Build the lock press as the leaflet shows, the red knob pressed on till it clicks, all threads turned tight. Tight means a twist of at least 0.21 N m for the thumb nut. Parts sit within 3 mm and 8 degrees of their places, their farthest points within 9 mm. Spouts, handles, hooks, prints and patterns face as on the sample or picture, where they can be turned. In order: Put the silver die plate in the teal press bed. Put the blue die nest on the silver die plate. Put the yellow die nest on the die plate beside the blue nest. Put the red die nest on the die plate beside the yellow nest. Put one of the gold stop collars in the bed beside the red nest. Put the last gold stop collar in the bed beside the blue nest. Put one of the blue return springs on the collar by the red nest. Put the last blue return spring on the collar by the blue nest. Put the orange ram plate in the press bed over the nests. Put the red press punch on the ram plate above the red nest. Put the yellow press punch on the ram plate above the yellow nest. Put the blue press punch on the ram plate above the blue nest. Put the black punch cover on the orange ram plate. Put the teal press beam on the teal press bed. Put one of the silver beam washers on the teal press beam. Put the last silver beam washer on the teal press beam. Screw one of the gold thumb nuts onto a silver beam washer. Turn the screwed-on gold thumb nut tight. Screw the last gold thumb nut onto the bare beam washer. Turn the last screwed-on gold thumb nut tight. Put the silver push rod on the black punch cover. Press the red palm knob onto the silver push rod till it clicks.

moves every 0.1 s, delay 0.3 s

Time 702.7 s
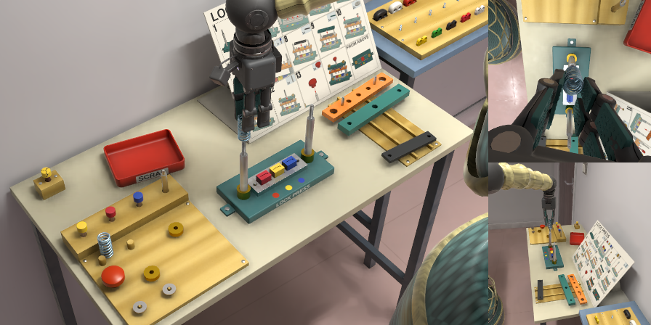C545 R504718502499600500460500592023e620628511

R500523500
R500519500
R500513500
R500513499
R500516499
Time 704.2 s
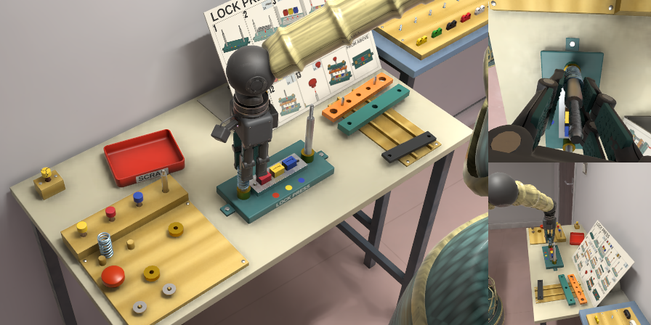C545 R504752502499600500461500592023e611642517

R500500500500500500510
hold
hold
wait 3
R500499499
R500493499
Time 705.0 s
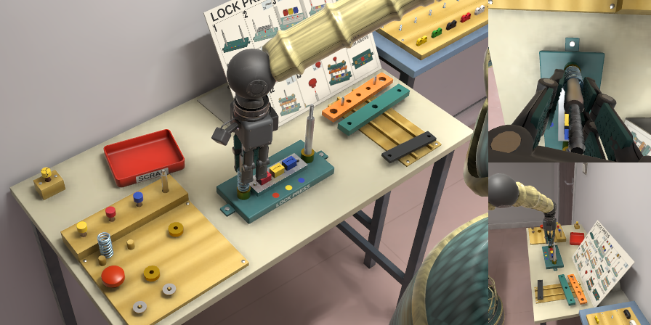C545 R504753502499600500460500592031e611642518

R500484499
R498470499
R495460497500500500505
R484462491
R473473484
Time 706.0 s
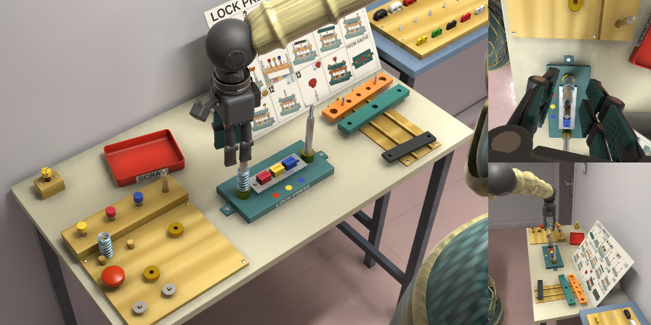C545 R490734495499600500460500592038e599634512

R453514474
R453514474
R454513474
R454513474
R455514475
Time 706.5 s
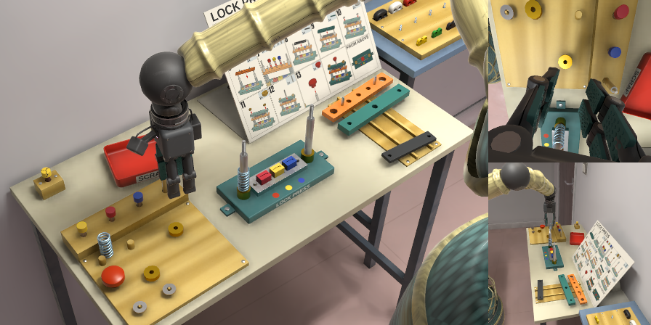C545 R464742480500600500460500592038e570639505

R463513480
R473511485
R486508492
R495506497
hold
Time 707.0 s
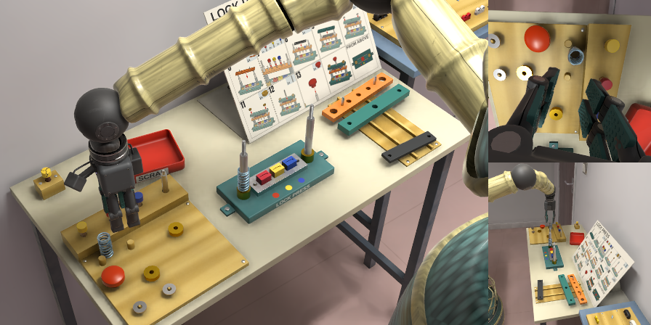C545 R442749467500600499460501592038e549646496

hold
hold
R501506500
R501512501
R501516501
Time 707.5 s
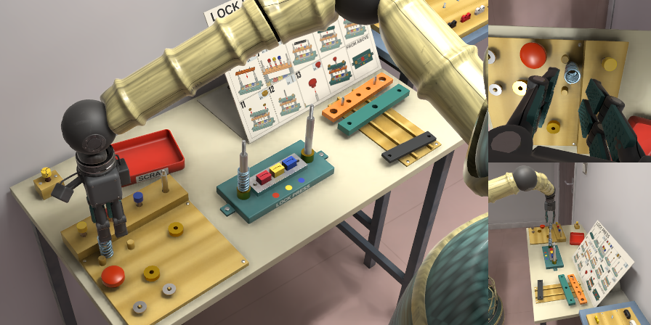C545 R439751466499600500460500592038e547647495

R500515500
R500514499501500501500
R500512500
R500507500500500500500
R500502500
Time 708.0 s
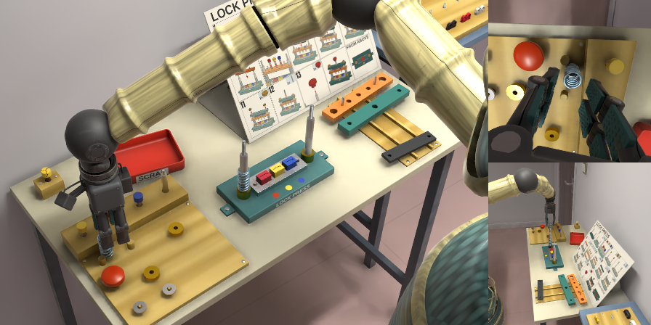C545 R440758466499600500461500592038e546651496

hold
R500500499500500500482
R500500500
hold
hold
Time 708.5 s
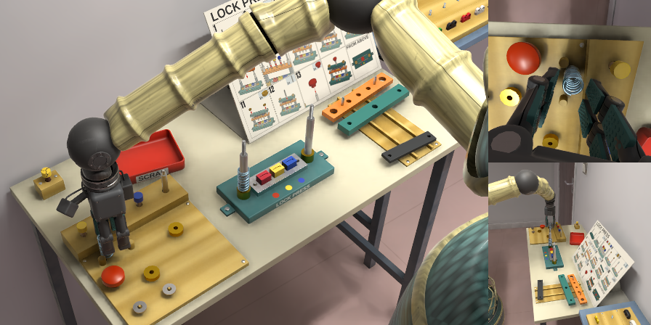C545 R440760466499600500461500592035e546652496

R500498499
R500493499500500500495
R500486500
R500479500
R501474500
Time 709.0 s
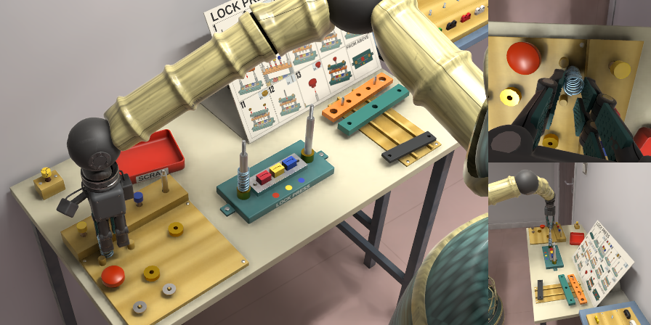C545 R440760466499600500461500592024e546652496

R507468504
R515465510
R528469518e532477510
R538475524
R543477526
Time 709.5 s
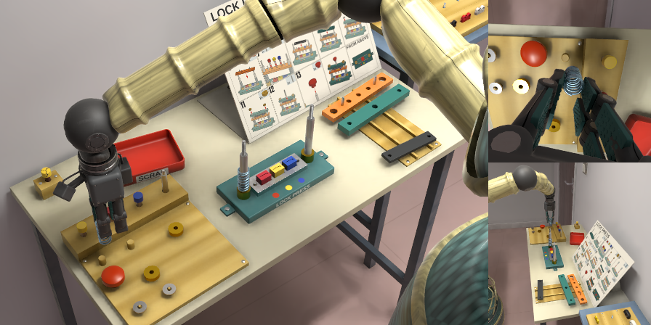C545 R442746467499600500461499592024e553643497

R544479527
R543479527
R542479527
R543479527
R544480528
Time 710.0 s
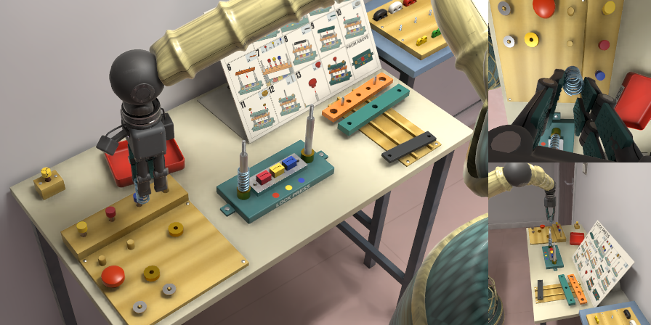C545 R465732482498600500461499592024e577634506

R544480528
R543480527
R543482527
R544484528
R545487529
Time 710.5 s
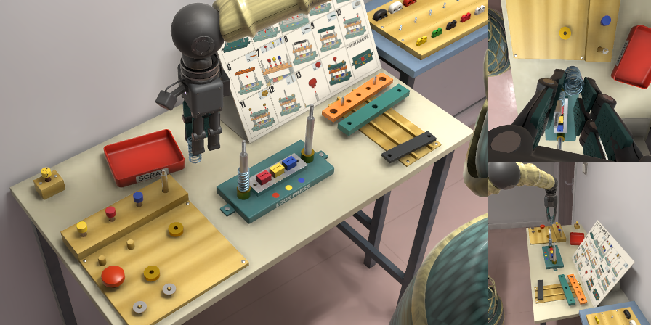C545 R486721496498600500460499592024e605630511

R545489529
R546492529
R546493529
R546496529
R545498529
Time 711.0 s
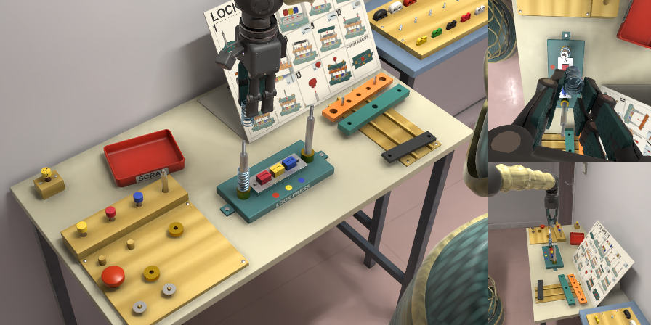C545 R513713513498600500461499592024e633631512

R539503525
R530508519
R517512511
R507512505
R501508501
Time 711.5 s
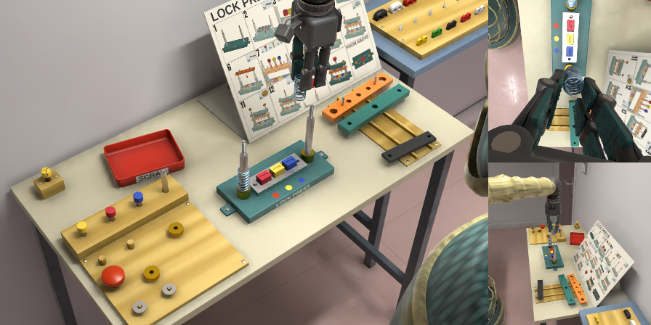C545 R534713526498600500461499592024e654638511

R500504499
R500502499
hold
hold
hold
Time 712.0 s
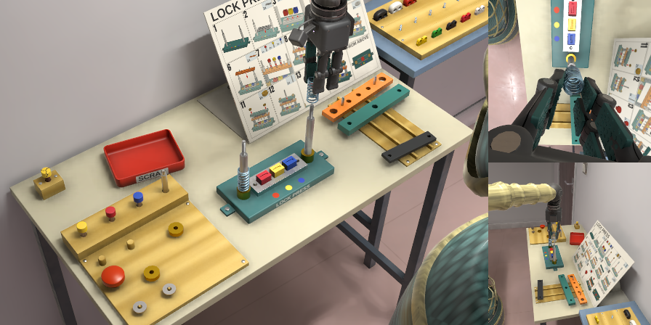C545 R537718528499600501461499592024e656639511

R499504500
R499511500
R499519500
R500523499
R500519499
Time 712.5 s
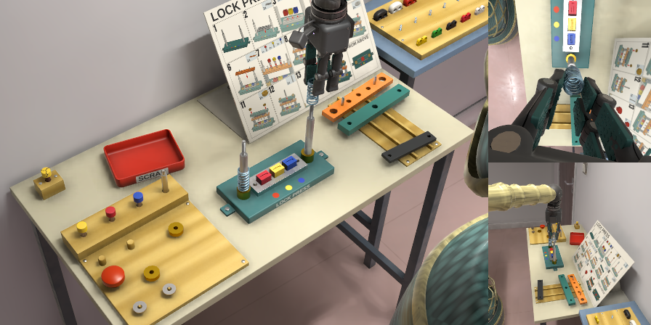C545 R537721529499600501461499592024e655640512

R500513500
R500512500
R500515499
R499522499
R499529500
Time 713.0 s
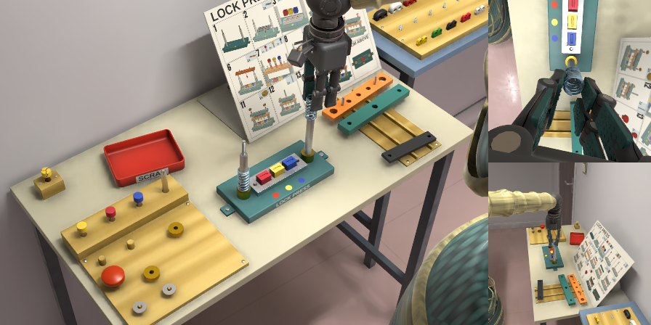C545 R537730529499600501461499592024e654643514

R500533500
R500532499
R500527499
R500522499
R500514500e498507503
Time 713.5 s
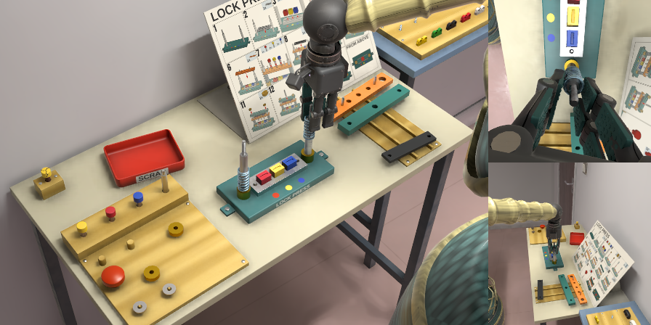C545 R537746529499600500461499592024e651648516

R499507500e499505502
R499502499e500503501
R500500499501500500500
hold
hold
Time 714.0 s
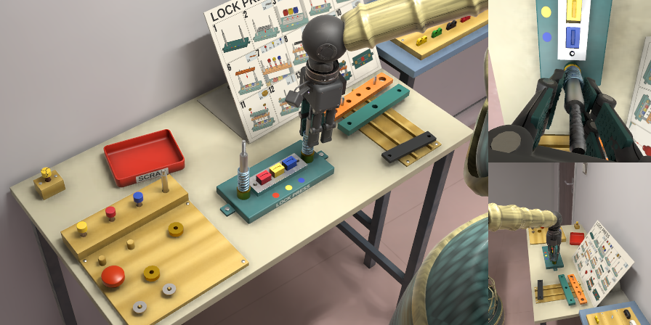C545 R537753529499600501461499592024e650652518

R500500500500500500510
R499500500500500500509
hold
hold
R500498499
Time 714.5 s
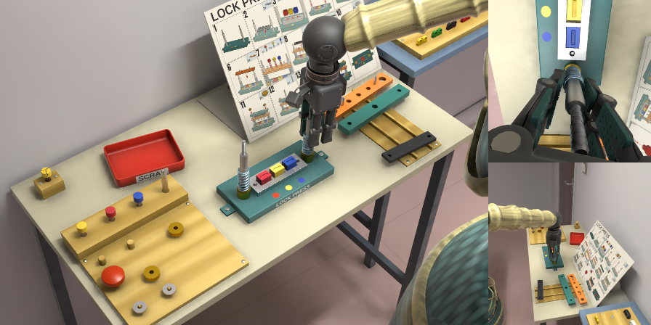C545 R537753529499600501461498592033e650652518

R500493499
R501487500500500500509
R505485502500499500500
R511487505500497500500
R522495512500495499500
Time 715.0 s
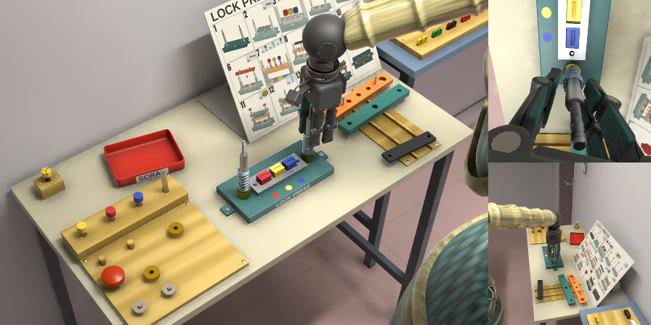C545 R537749529498600501460498592039e651651517

R531503520500493499500
R534507530499492500500
R533507538500491500500
R528507543500491500500
R523507546500491499500
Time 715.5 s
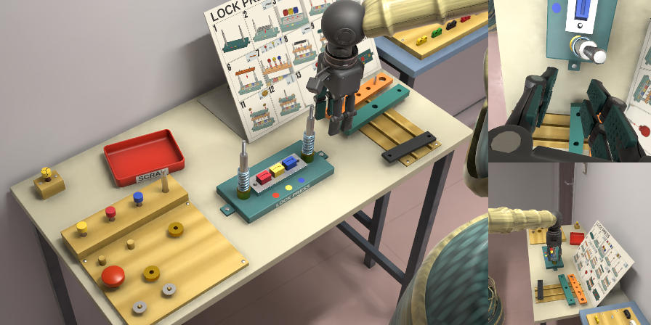C545 R550748538499600501451499587042e663654515

R518507549501492499500
R514506549501492500500
R513506548501493500500
R511508544501494499500
R507514531501495499500
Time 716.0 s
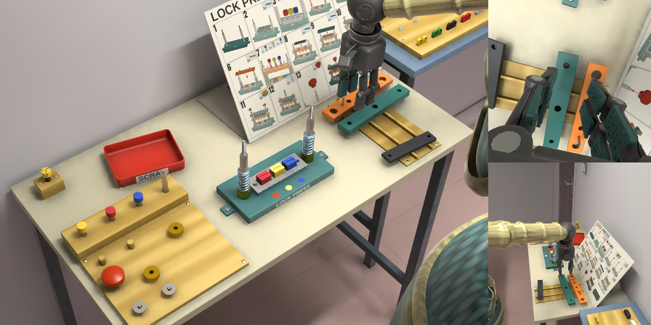C545 R562752564499600500437499578042e667659515

R503517517501497500500
R501514507
R500507502
hold
R499500499
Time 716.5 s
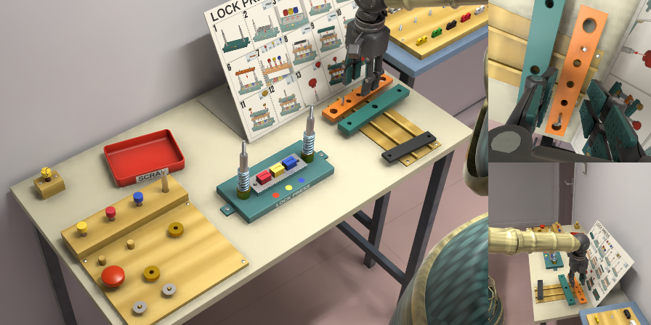C545 R566760579499600500432499573042e663663517

hold
hold
R499503499
R499507499
R499512499
R499514499
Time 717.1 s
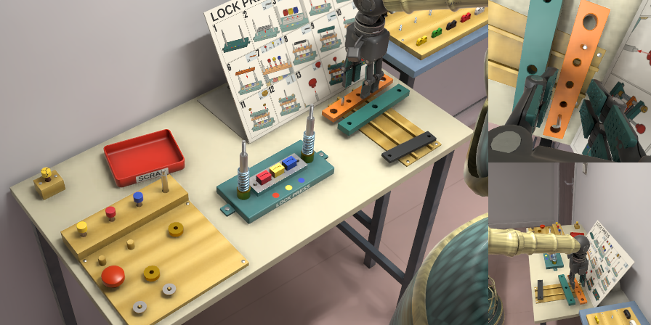C545 R566761579499600501432499573042e663664517

R499512498
R499509499
R500504499500499500500
hold
R500499500500500500500
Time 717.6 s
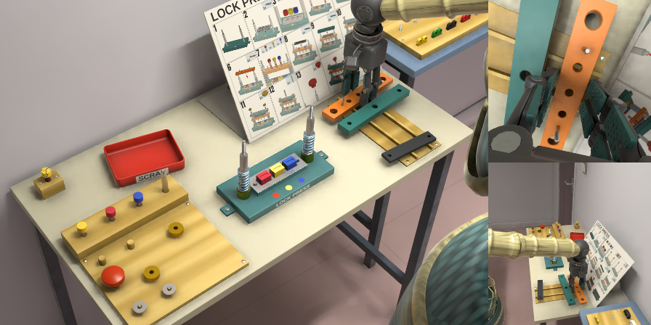C545 R566768579499600501432499573042e661666518

R499499500500500500486
hold
hold
hold
R500498499
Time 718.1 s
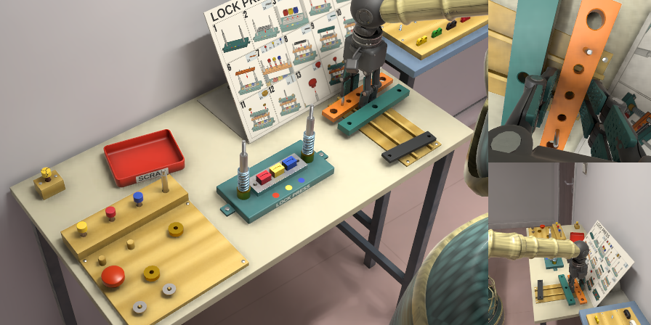C545 R566768579499600501431499573036e661666518

R500493499
R499484499500500500490e505498498
R496471496
R493460490500501500500
R486457481
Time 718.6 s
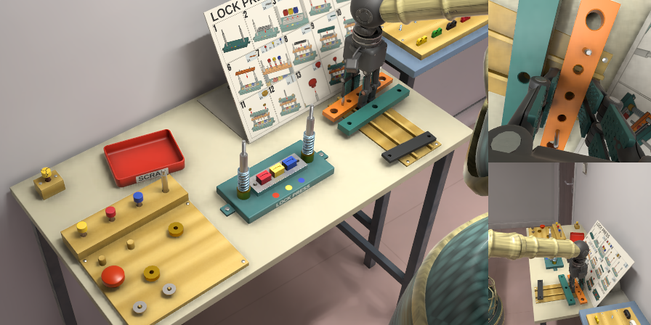C545 R566765579499600501431499573036e662666518

R480460473500501500500
R475467468500501499500
R472471465
R471472463499501500500
R472471463499502500500
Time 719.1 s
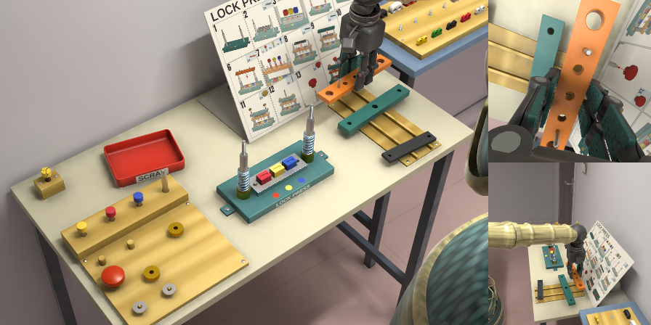C545 R559747569499600501432498574036e663657516

R472472463500502500500
R471474463
R470477461499501500500
R470479461499502500500
R470482461
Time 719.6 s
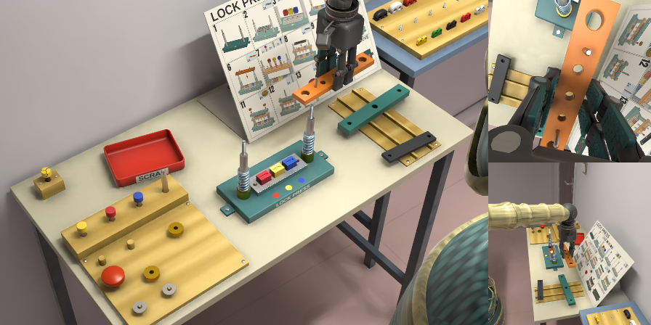C545 R544732549499600501434499576036e656647515

R469484459500501501500
R468488458500502501500
R469492460e472489500
R474500467499501500500
R481508476499501500500
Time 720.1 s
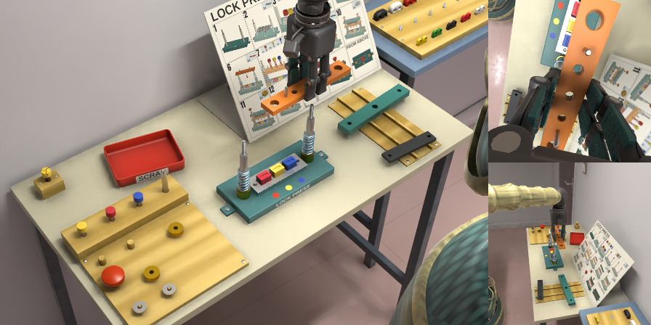C545 R526722525499600501437498578036e643637514

R490511486
R496511494
R499507498
R500504500
R500501500
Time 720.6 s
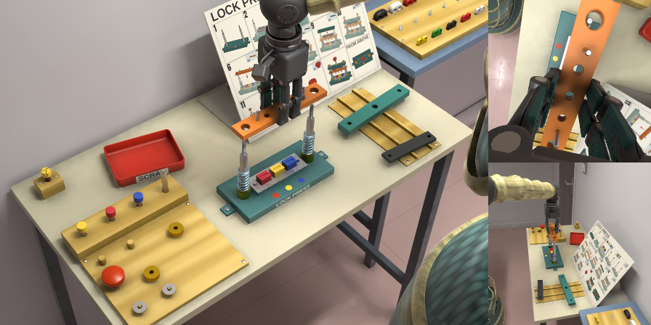C545 R517725514499600500438499578036e634636514

hold
hold
R500503499
R499508499501501500500
R499515500
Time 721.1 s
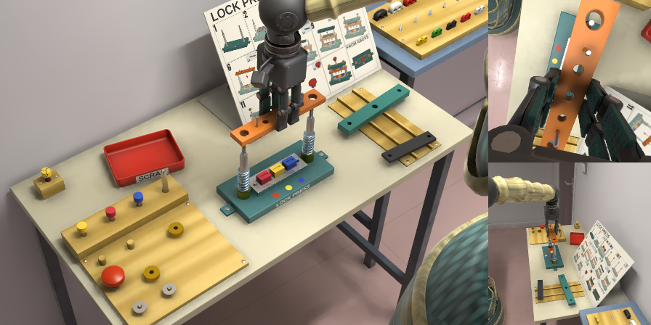C545 R517727514499600500438499578036e634637515

R500519500
R500519499
R500515499
R500510500
R500508499
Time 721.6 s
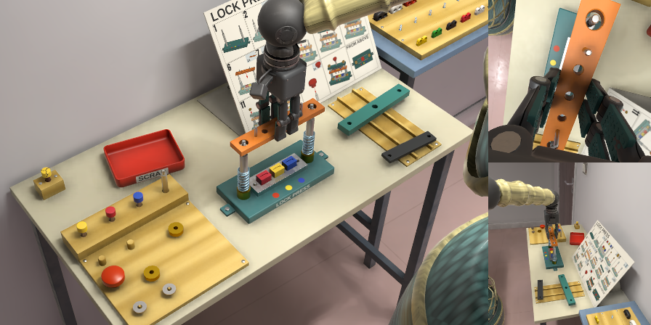C545 R517735514499600501439499579036e632639516

R500513499
R500519500
R500519500
R500514500
R500508499
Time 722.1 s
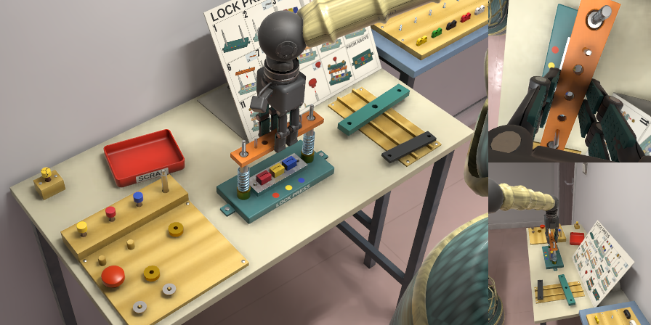C545 R517743514499600501438499579036e630642518

R500505499
hold
hold
R500500500500500500510
R500500500500500500508
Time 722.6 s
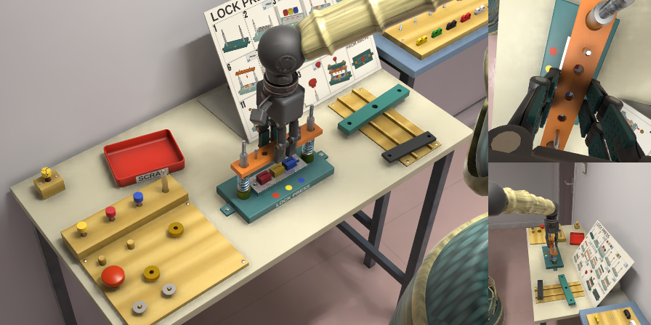C545 R517748514499600501438499579036e629644518

hold
hold
R499498500
R499493499
R498486498500500500489
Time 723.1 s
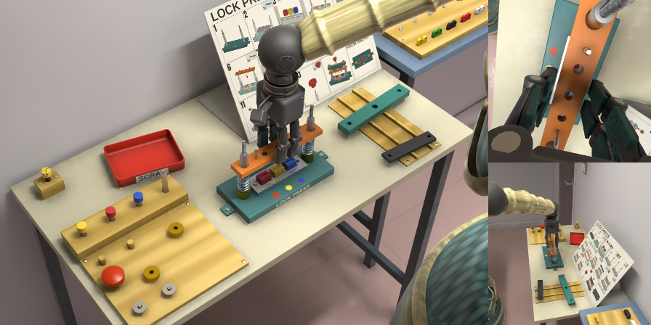C545 R517748514499600501438499579044e629644518

R491480492
R481480486
R469490477
R460500470
R456505467
